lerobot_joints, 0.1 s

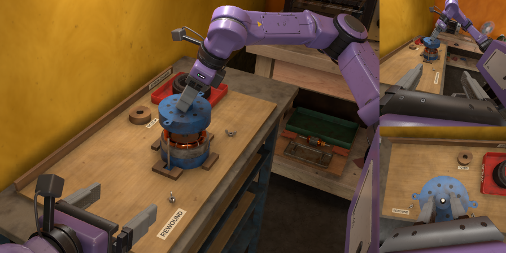R joints 126 57 77 109 66 99 14, 534 -227 175, 43 5 -90, 12 -99 0, 36. L joints 143 54 36 95 37 -84 112, 490 159 221, -11 -95 -28, -99 11 3, 94. Torso joints 619. Camera 243 531 682, 28 -76 -58, -93 -36 2
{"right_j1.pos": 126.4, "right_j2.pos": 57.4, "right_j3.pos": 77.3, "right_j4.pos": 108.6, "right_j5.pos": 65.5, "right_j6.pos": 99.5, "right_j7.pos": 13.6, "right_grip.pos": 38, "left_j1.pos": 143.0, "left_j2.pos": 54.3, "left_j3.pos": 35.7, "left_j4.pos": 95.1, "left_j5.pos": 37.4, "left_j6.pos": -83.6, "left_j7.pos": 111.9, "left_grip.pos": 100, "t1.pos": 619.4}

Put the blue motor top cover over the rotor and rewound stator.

{"right_j1.pos": 124.1, "right_j2.pos": 59.0, "right_j3.pos": 76.3, "right_j4.pos": 111.6, "right_j5.pos": 64.2, "right_j6.pos": 96.4, "right_j7.pos": 16.3, "right_grip.pos": 28, "left_j1.pos": 143.1, "left_j2.pos": 54.5, "left_j3.pos": 35.6, "left_j4.pos": 95.2, "left_j5.pos": 37.4, "left_j6.pos": -83.6, "left_j7.pos": 111.9, "left_grip.pos": 100, "t1.pos": 619.6}
